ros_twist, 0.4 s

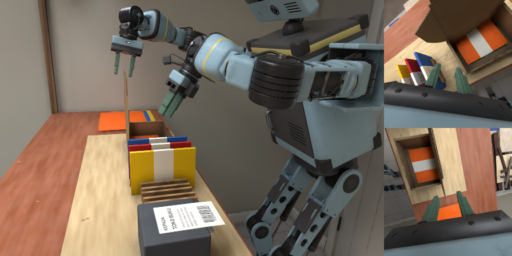R 650 -203 265, 19 24 -95, 98 1 19, 41. L 536 68 177, 52 -3 -85, -62 -70 -35, 34. Base. Camera 680 895 385, -25 -92 -29, -97 26 3

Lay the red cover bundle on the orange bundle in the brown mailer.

right_twist: {linear: {x: 0.000, y: 0.000, z: 0.000}, angular: {x: 0.00, y: 0.00, z: 0.00}}
right_gripper: {position: 0.041}
left_twist: {linear: {x: 0.033, y: 0.161, z: 0.013}, angular: {x: -0.36, y: 0.35, z: 0.92}}
left_gripper: {position: 0.034}
cmd_vel: {linear: {x: 0.000, y: 0.000}, angular: {z: 0.000}}
